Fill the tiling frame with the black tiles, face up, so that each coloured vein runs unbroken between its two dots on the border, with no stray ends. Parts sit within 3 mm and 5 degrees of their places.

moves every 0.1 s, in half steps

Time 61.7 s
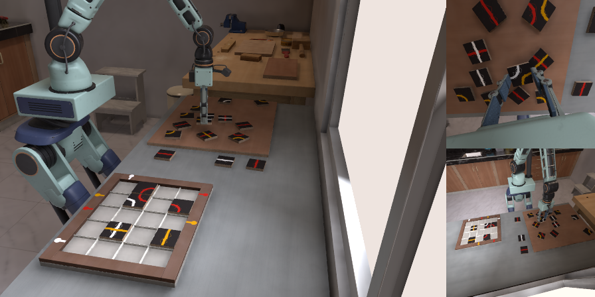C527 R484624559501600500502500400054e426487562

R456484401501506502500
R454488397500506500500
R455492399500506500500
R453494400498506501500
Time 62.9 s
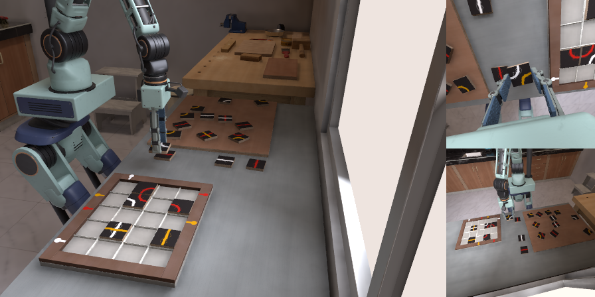C527 R453621493500600500490500401054e414482531

R453504400500506500500
R452504398
R454508397498504501500
R456510401497506499500
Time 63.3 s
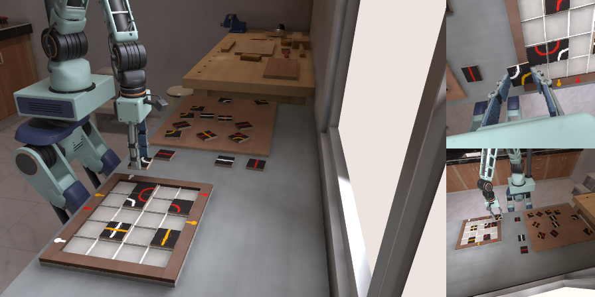C527 R443622471500600501487501401054e412485519

R457514405497506499500
R459516411498506501500e504528450
R468518424498504501500
R476520443498504501500
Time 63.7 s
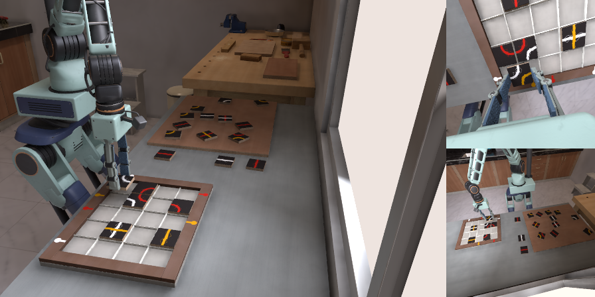C527 R434625452500600501483501402054e412491508

R485518467
R493516486
R498508494
R499502498
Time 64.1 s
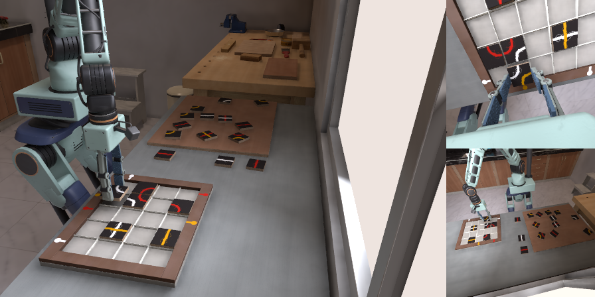C527 R432629447500600500481500402054e413494504

hold
hold
hold
R500506500
R502512499
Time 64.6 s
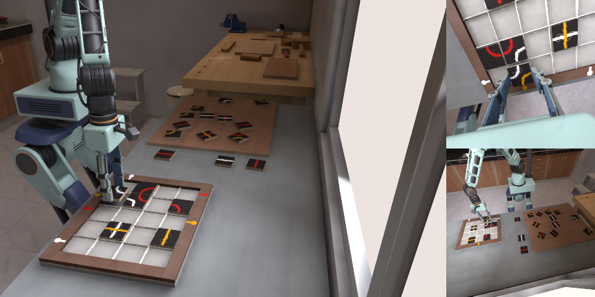C527 R432630447500600500481500402054e413494504

R502518499
R500520500
R500514500
R500506500
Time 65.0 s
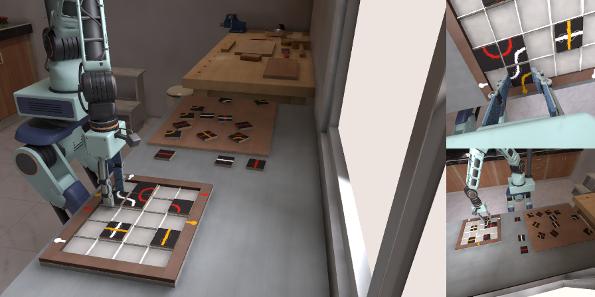C527 R432633447500600500481500402054e414496502

R500502500
hold
hold
hold
R500500500500500500510
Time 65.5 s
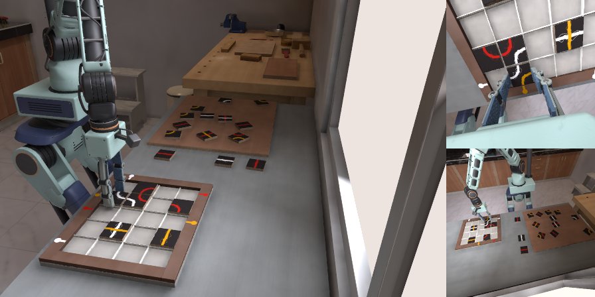C527 R432633447500600500481500402054e414496502

hold
hold
hold
hold
hold
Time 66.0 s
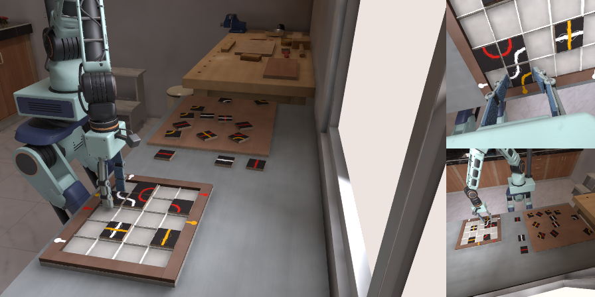C527 R432633447500600500481500402064e414496502

R501482502500500500506
R502466506
R508454525500502500500
R515454550
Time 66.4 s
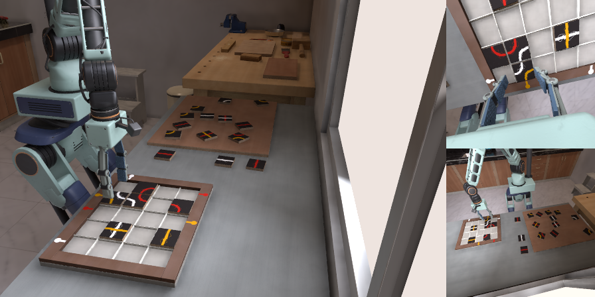C527 R433626451500600500480500402070e412492506

R526462576500502500500
R532472595
R536484604500502500500
R535490608
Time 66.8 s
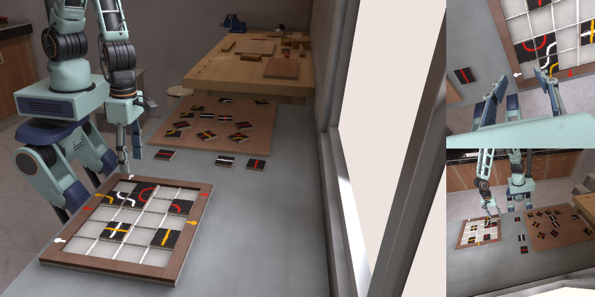C527 R440620471500600499479499402070e411484520

R535498608503502501500
R536502606503502501500
R536510606503502501500
R536516604500502500500
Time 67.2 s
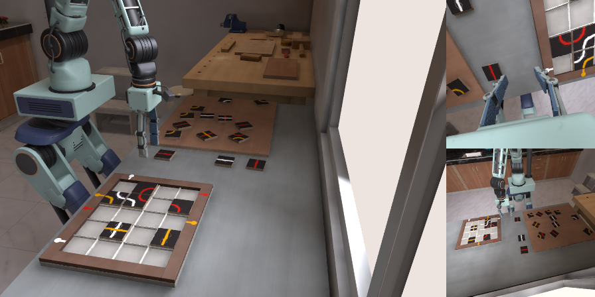C527 R448622494500600500478499403070e412481532

R533524596500502500500
R530530589502502499500
R524536570502502499500
R516538547
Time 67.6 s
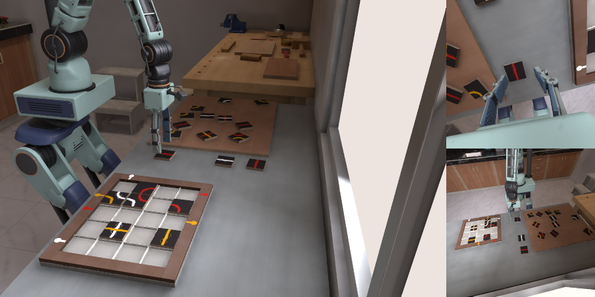C527 R454628512500600499476499403070e417482539

R509532526
R503522509
R501512502
hold
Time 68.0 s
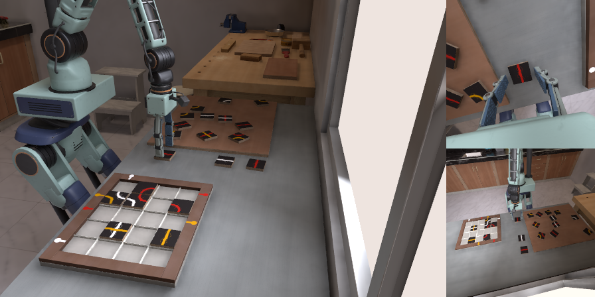C527 R455633514500600500476500403070e422485538

hold
hold
hold
R500510500500502500500
R501518502
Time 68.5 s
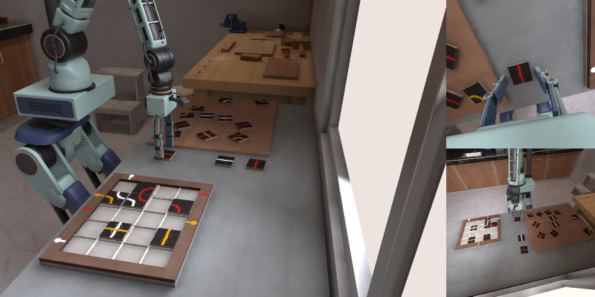C527 R455634514500600500475500403070e422485538

R500518500
R500512500
hold
hold
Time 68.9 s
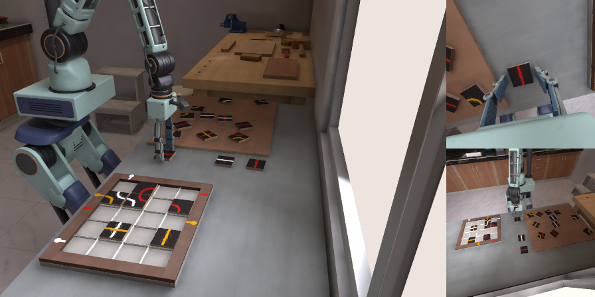C527 R455636514500600500475500403070e424487537

R500500500500500500478
hold
hold
hold
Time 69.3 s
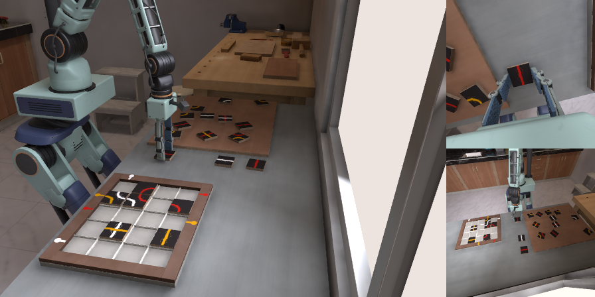C527 R455636514500600500475500403054e424487537

hold
hold
R500500500500500500493
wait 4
R500484500e490492514
R501466497
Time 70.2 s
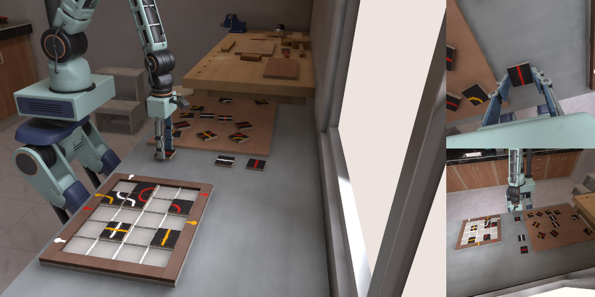C527 R455634514500600500475500403054e424486538

R507452483500498500500
R514448461
R523456437
R533464417500498500500
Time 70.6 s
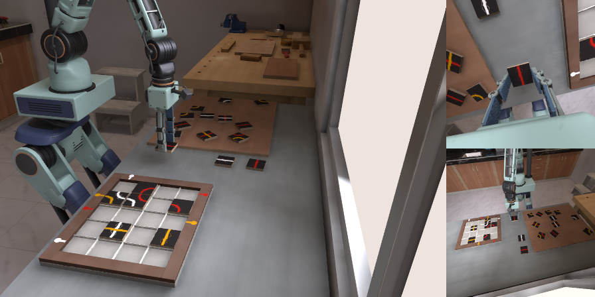C527 R459624504500600500476500403054e418483538

R538476407
R537484405500498500500
R537490405
R539496404497498499500
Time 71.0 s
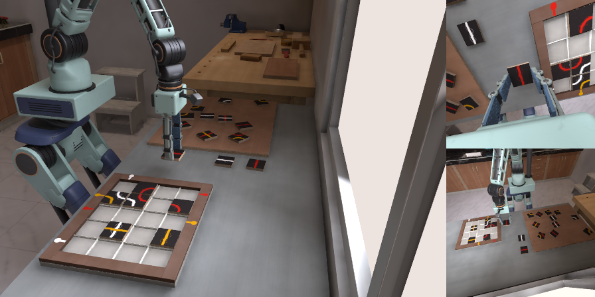C527 R467621483499600501478501403054e422488529

R541502404497496499500
R539506404
R537512409499498498500
R533516417499498498500
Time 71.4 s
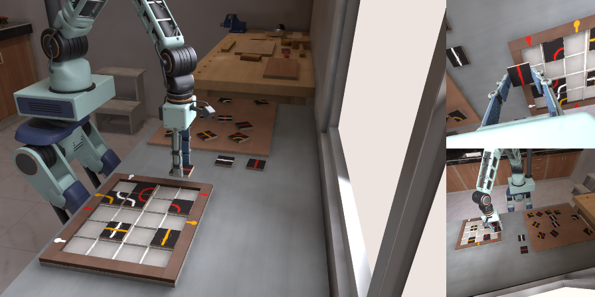C527 R475623463499600501480501402054e429498517

R527522430
R519526449497498499500
R511524471
R507518489
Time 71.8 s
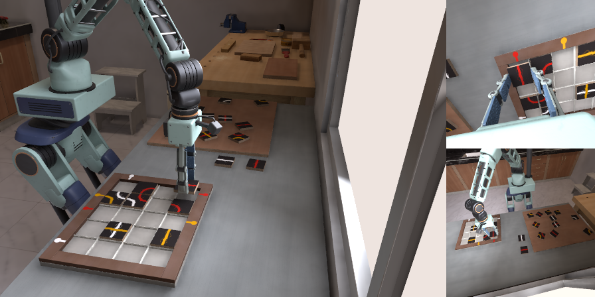C527 R478628453500600500481500402054e433507510

R501510497
R500502500
hold
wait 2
R500506500
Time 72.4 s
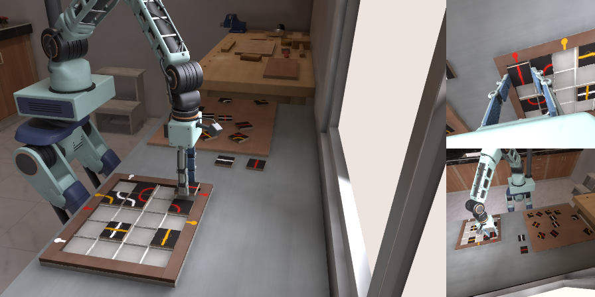C527 R479629453500600500481500402054e433507509

R502514499
R502518499
R500514500
hold
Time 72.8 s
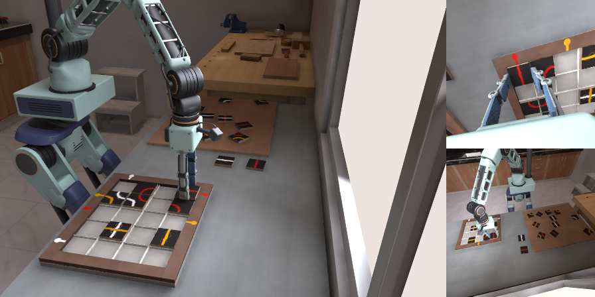C527 R479632453500600500481500402054e434509509

R500502500
R500500500
hold
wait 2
R500500500500500500510
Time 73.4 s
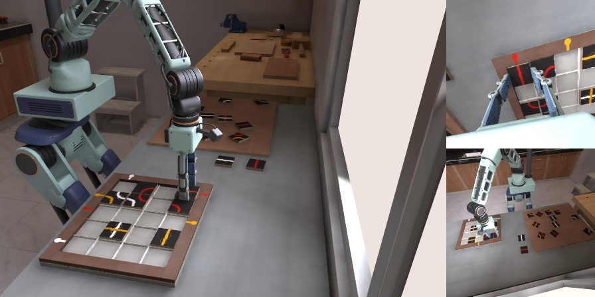C527 R479632453500600500481500402054e434509508

hold
hold
hold
hold
hold
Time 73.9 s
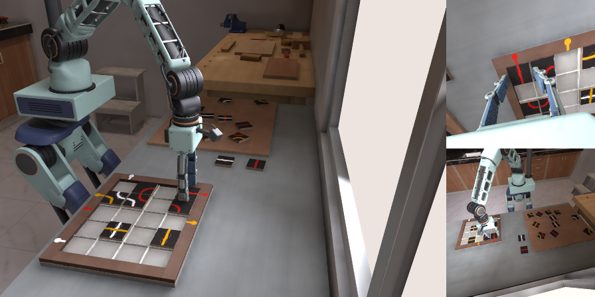C527 R479632453500600500481500402064e434509508

R500484500500500500506
R502468506500498500500
R509462526500496500500
R518466551500492500500
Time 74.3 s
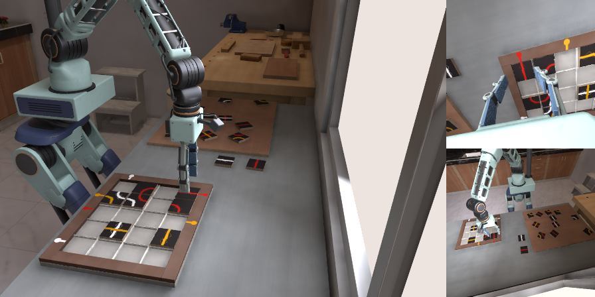C527 R480626457500600500483500401070e433506511

R528472575500490500500
R532480588500488500500e508474554
R536486593501488502500
R536488598501488502500
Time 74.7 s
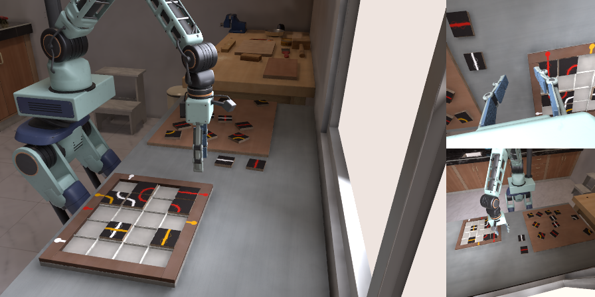C527 R488621476500600499492499400070e434500522

R536490598502488499500
R535494596502488499500
R536496598501488502500
R536498598500488500500
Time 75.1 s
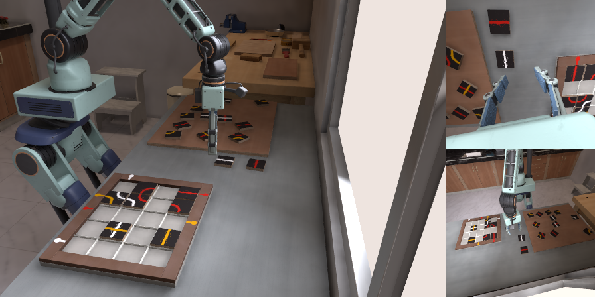C527 R496620497500600500501500400070e435497532

R535498596500488500500
R536498598500488500500
R538500597502486499500
R536502598502486499500
